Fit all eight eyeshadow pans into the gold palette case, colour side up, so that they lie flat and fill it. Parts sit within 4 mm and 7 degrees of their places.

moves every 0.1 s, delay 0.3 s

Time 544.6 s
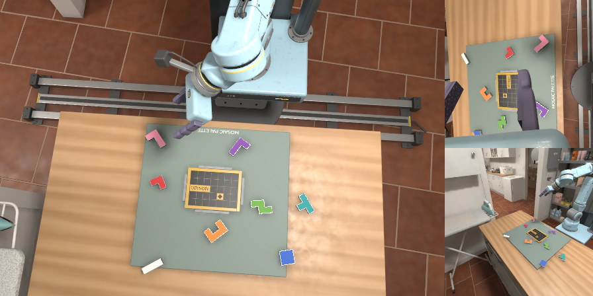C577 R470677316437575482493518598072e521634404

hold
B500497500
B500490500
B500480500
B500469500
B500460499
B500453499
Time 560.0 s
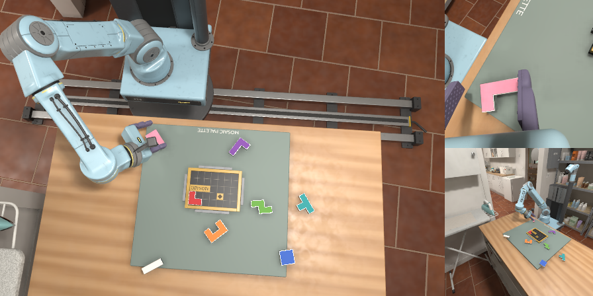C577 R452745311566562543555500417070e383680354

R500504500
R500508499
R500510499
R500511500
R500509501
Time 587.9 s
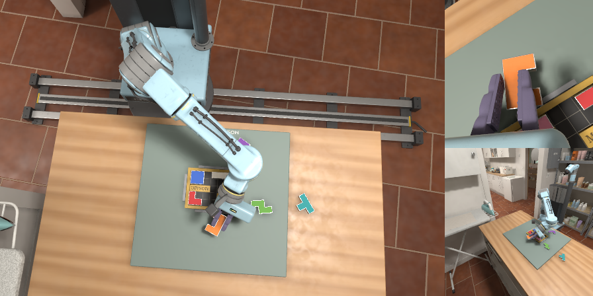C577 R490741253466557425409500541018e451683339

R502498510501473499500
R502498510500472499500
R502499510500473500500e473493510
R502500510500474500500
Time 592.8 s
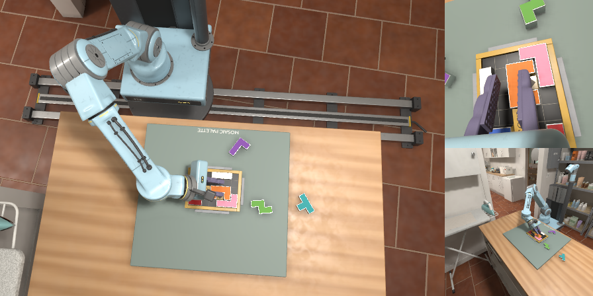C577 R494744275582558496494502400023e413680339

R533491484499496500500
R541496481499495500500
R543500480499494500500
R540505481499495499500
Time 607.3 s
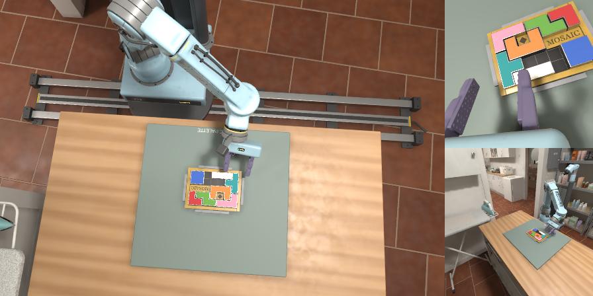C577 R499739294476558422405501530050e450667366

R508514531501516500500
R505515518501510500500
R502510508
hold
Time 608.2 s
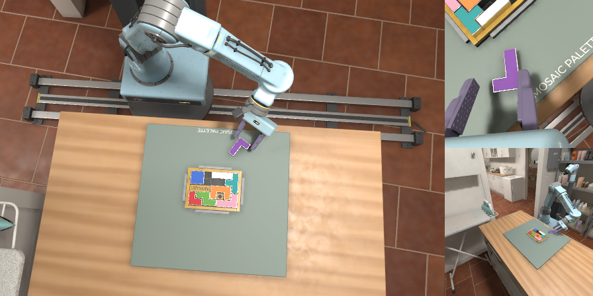C577 R505745315452561436420500560050e462672365

R499511498
R500510499
R500508500
R500506500
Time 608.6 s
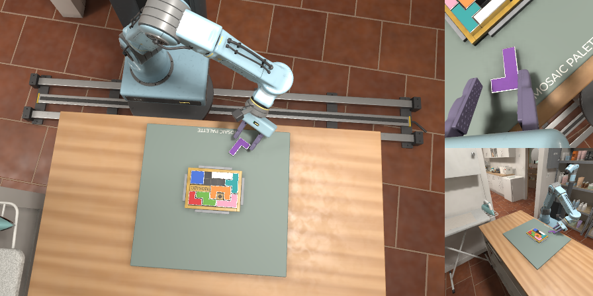C577 R504747314452561437420500560046e462672364

hold
hold
R500500500
hold
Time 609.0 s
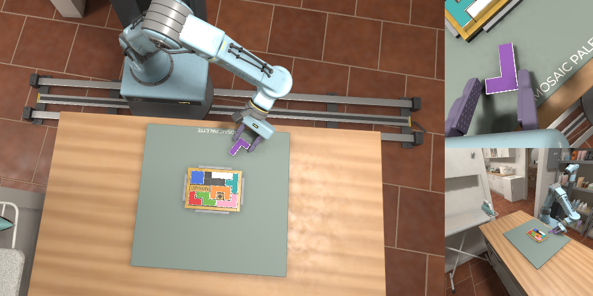C577 R504751314452561437421500561046e464674363

R500500500500500500481
hold
R501500500
hold
R500499499
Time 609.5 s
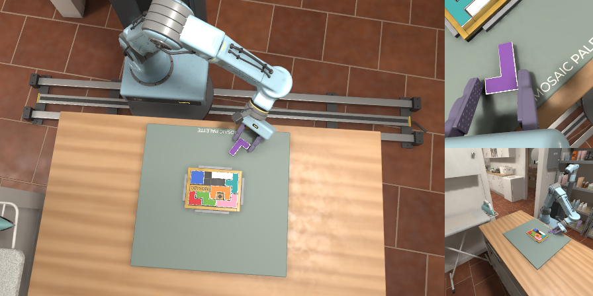C577 R504751314452561437421500561039e464674362

R500493499
R500487498500499500500
R503483490500493500500
R505483479500486500500
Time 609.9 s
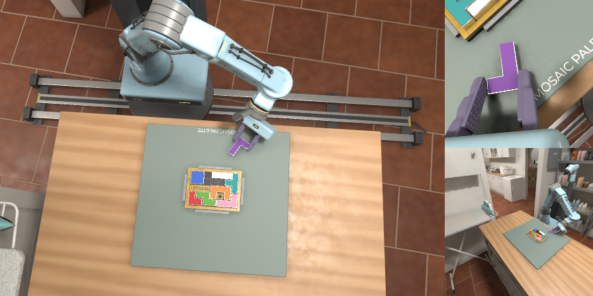C577 R504750314452561437420500561038e464674362

R506486470500480500500
R506490466499476500500
R505493465499474500500
R503494467500473500500
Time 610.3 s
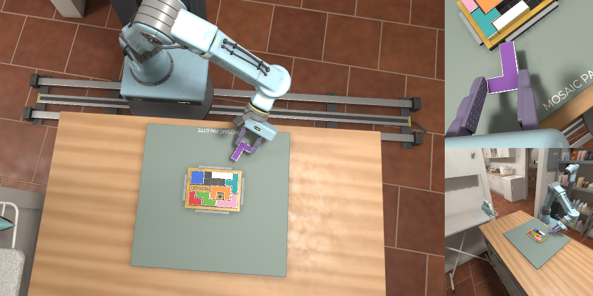C577 R506743307461561431413500549038e460671364

R501495470500473500500
R500496474500473499500
R499498477500473499500e474496497
R497498478500473500500
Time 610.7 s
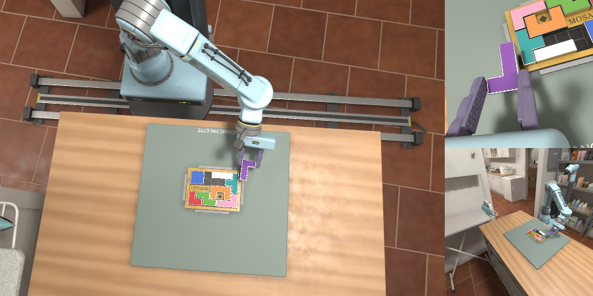C577 R508740293490560421401499512038e451669364

R494499481500473500500
R493499484500473500500
R491499487500473500500
R489500489500474500500
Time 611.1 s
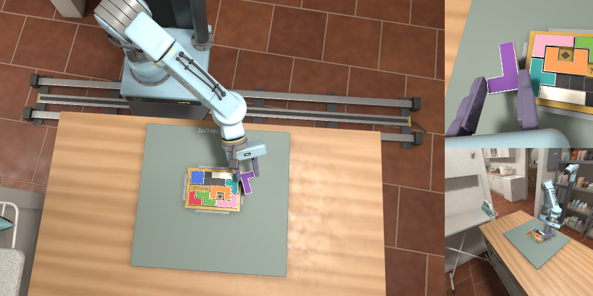C577 R507739282526560425406500467038e438666363

R487501492500473500500
R485502495501473500500
R483502497501473500500
R482503500500473500500
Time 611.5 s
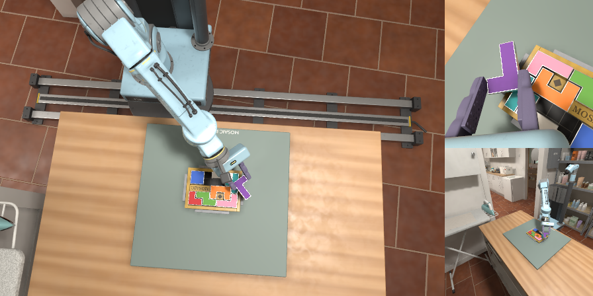C577 R503739277553560441426499433038e429667360

R480505502500474500500
R479505505501474500500
R478506507501476500500
R478508508500478500500
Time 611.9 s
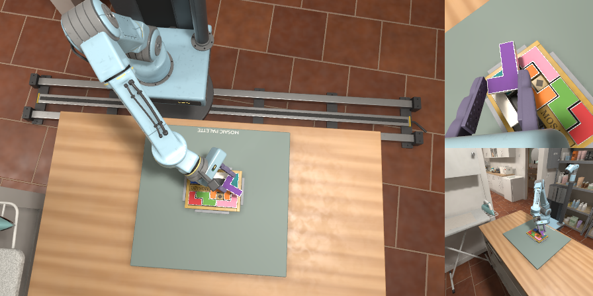C577 R495740277572560466458499409038e421669355

R484509507500483500500
R489510505501489500500
R494507503501494500500
hold
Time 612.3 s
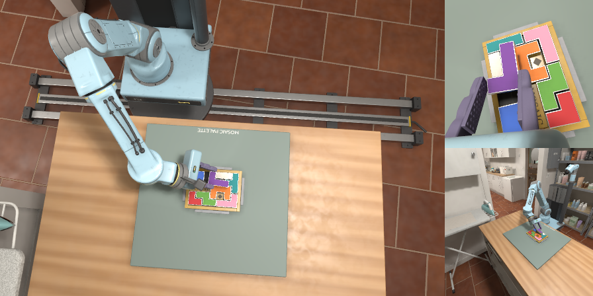C577 R486743280579560491489499401038e414673349

hold
hold
R500502500501501500500
R501503499502502500500
R501504499
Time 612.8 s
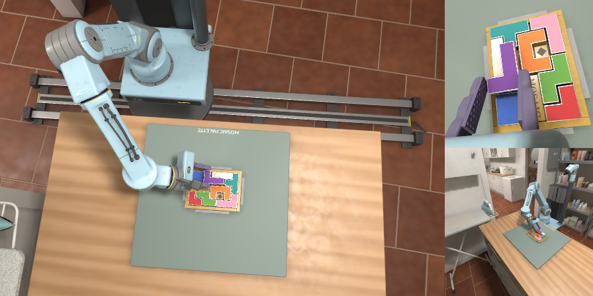C577 R485744281580560495494500400038e413674348

R500504500
R499504500
R499505500
R500506500
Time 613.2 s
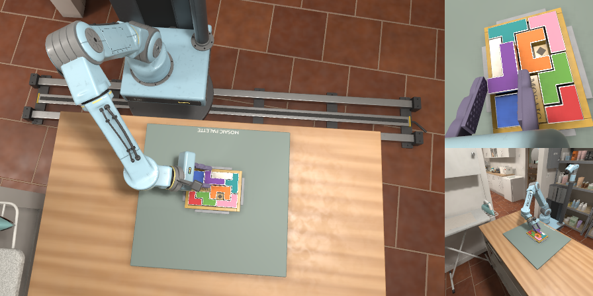C577 R485746281579561495492502400038e413674347

R500506500
R500506500
R500505500
hold
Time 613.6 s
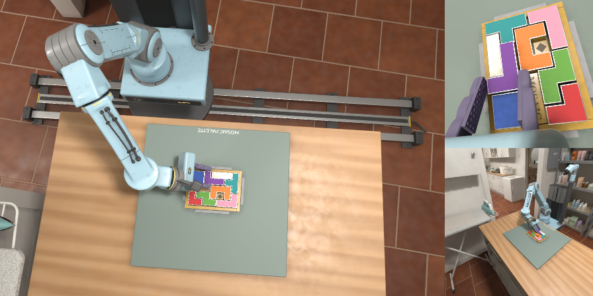C577 R485748281579561495492502400038e412675346

hold
R500501500500500501515
hold
R500500500
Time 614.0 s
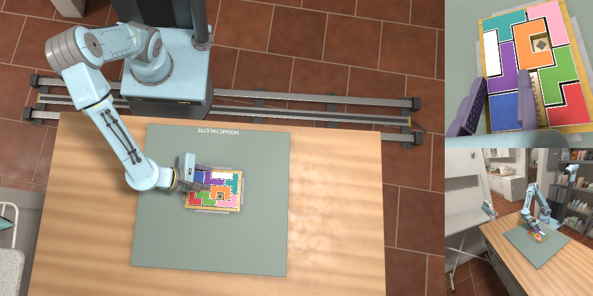C577 R485750281579560495492502400038e412676345

hold
hold
R500498499
R500494499
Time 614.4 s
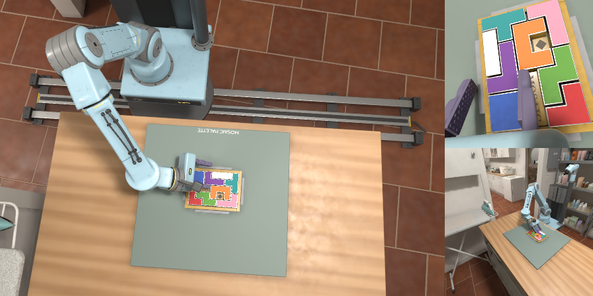C577 R485750281579561495492502400053e413676345

R500487500
R498478500
R490468501
R481462502
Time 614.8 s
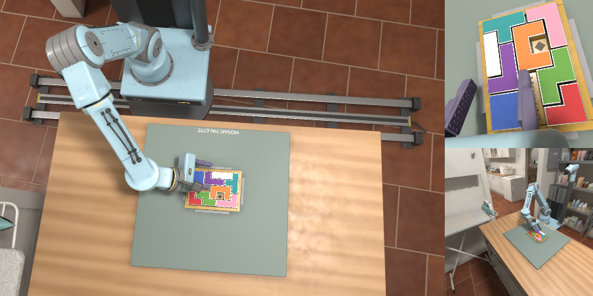C577 R485748281579561495492502400053e413675346

R471463502
R467473502
R477485501
R492495501
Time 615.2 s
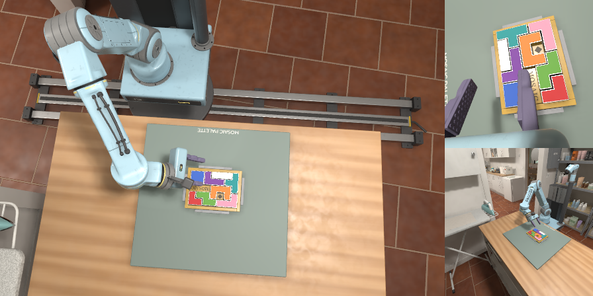C577 R479733281579561495492502400053e413671353

hold
hold
hold
hold
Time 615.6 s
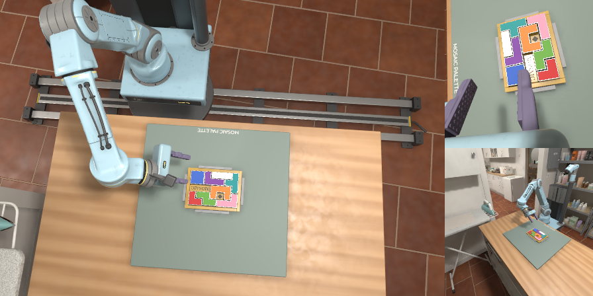C577 R471728282579561495492502400053e411669358

hold
hold
hold
hold
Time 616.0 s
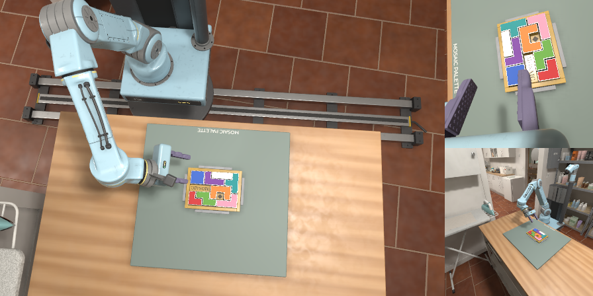C577 R471728282579561495492502400053e411669358

hold
hold
hold
hold
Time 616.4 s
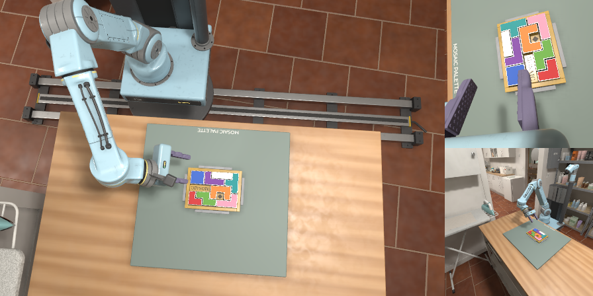C577 R471728282579561495492502400053e411669358

done
